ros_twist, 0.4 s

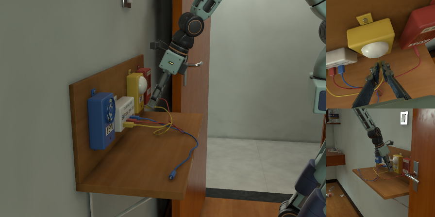R 593 120 96, 44 6 -90, 14 -99 0, 11. Camera 204 1205 368, 30 -92 -25, -95 -31 0

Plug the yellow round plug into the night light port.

twist: {linear: {x: 0.022, y: -0.002, z: 0.001}, angular: {x: 0.00, y: 0.00, z: 0.00}}
gripper: {position: 0.000}
